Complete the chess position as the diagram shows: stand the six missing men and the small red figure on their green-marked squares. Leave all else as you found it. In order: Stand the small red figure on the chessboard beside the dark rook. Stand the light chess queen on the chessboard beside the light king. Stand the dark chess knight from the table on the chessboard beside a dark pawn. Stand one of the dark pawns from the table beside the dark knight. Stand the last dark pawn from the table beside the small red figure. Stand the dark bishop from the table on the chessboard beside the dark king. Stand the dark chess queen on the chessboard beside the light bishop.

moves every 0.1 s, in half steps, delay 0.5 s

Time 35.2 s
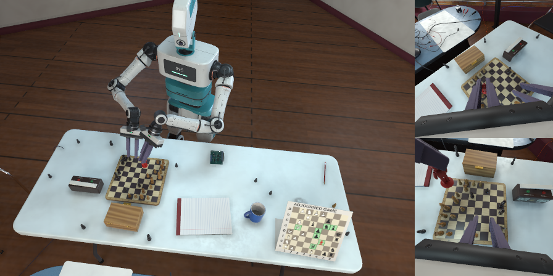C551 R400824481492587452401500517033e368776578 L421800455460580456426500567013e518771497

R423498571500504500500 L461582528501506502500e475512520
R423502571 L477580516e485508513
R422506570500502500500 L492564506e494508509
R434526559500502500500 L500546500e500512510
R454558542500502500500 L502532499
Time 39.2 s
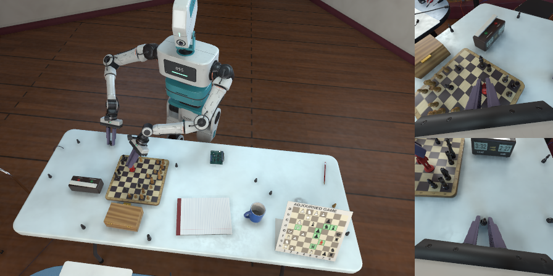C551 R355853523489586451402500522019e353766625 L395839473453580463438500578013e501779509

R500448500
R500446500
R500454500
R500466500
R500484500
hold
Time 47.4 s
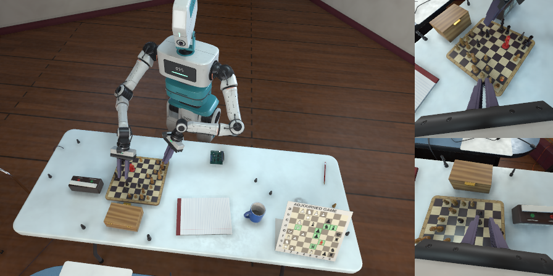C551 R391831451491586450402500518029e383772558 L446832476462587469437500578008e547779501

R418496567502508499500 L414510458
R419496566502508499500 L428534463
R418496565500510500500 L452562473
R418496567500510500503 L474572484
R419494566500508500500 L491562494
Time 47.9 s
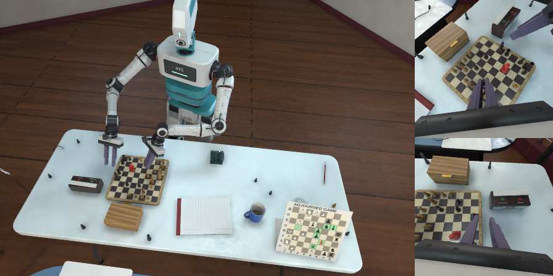C551 R369828468486586451404500527034e367773576 L421828464462587469437500577008e521775498

R419496566500508500500 L499546498
R419496566500508500500 L502534499
R418496567500508500503 L502520499
R418496567500510500500
R419496566500510500500
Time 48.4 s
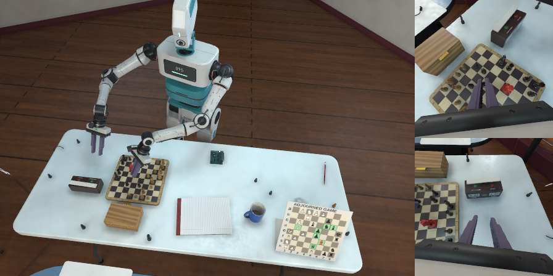C551 R347826487482586452406500535038e356769595 L404839456462587469436500577008e500772505

R419496566500508500500 L500502500
R418498567500508500503
R418504565500510500500
R431526555500508500500
R452558539500506500500
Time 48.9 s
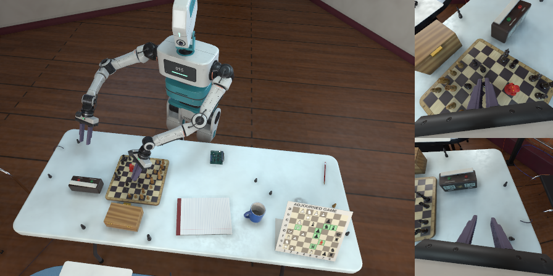C551 R324825506478586453409500542041e351763612 L404847456461587468436500577008e498774507

R474572523
R491562509
R497540502
hold
hold
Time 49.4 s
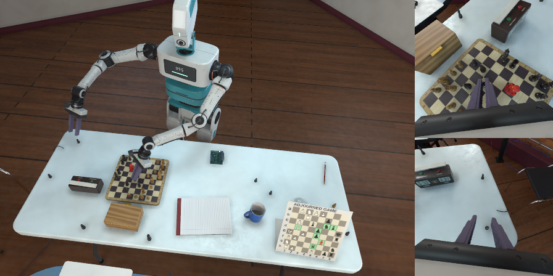C551 R303827523475585455413501549044e350758622 L404847456461587468436500577008e498774507

hold
hold
R502520499501500502495
R504538499501500502492
R504542499
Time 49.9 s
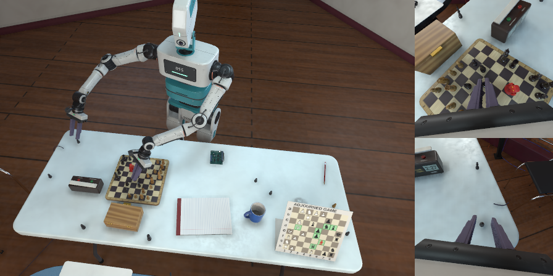C551 R299840526475586455414501550044e351763620 L404847456462587468436500577008e498774507

R501532502
R501526502
R500520500
R500512500
hold
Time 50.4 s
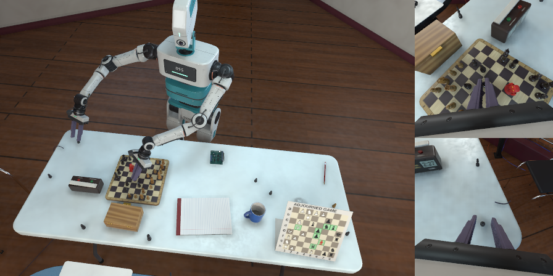C551 R300845526474586455414500550044e352764619 L404847456462587468436500577008e498774507

hold
R500498497500500500465
hold
hold
hold
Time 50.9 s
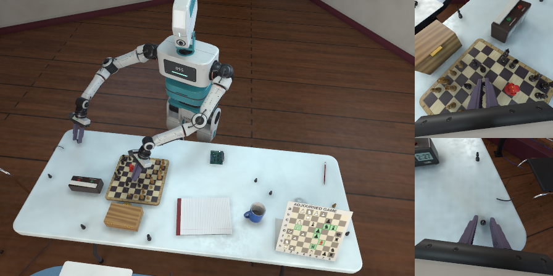C551 R300851527474586455414500551036e353767618 L404847456462587468436500577008e498774507

hold
hold
R500498500
R500482500
R498462501
R498448501
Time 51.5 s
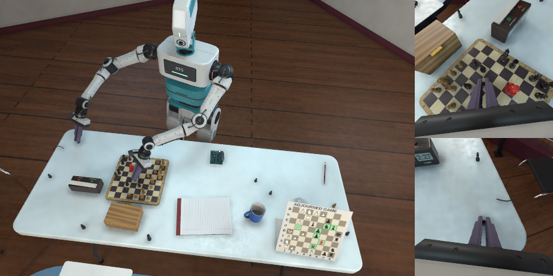C551 R300851526474586455414500551009e353767618 L404847456461587468436500577008e498774507

R500446500
R500454500
R500466500
R500482500
hold
hold
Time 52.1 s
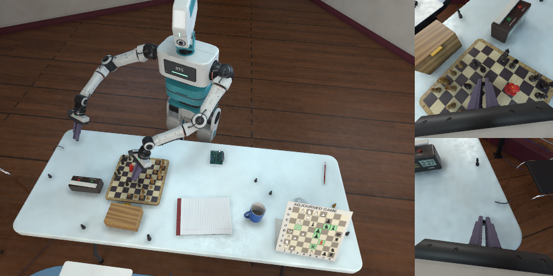C551 R300843526474585455414500551009e352764620 L404847456461587468436500577008e498774507

L502500499502500499515
L502500499502500499514
L500502500
hold
hold
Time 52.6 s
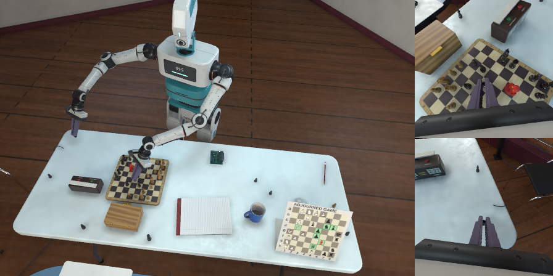C551 R300836526474586455414500551009e351760622 L404847456461587468436500577008e498774507

hold
R505500497 L500492500
R527496483 L500468500
R553492468 L508442497
R574490456 L532430490500494500505
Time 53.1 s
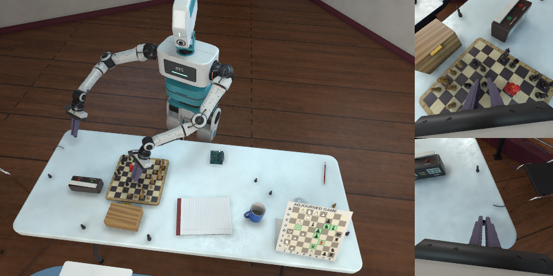C551 R300836526474586455414500551009e351760622 L404847456462587469436500577022e497774507

R588490448 L561434482500490500504
R596490445 L582454474500486500500
R595490443 L599478470502484499506
R593490445 L606492470502484499500
R593490445 L607496471502482499503
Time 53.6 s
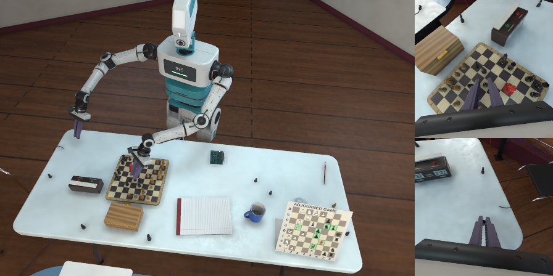C551 R308835522474586455414500551009e351761621 L406838455462587468435500576022e500772505

R593490445 L607496471502482499500
R594490446500502500500 L606494470502484499500
R593490445 L606494470503484498500
R595492443 L606494470502482499504
R593492445 L606494470502482499500
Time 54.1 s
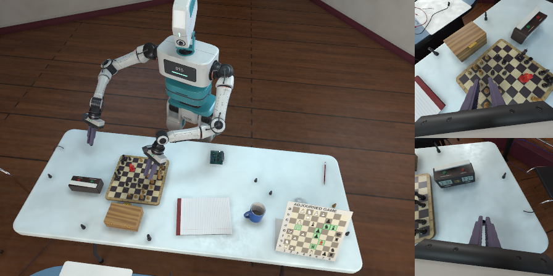C551 R334832506474586455414500551009e353767613 L431829448467587463425500567030e522772497

R594492446 L606494470502484499500
R593492445 L606492470502484499500
R593494445498502501500 L606494470502482499504
R594496446 L604492471502482499500
R596496445e549492427 L604492471502484499503
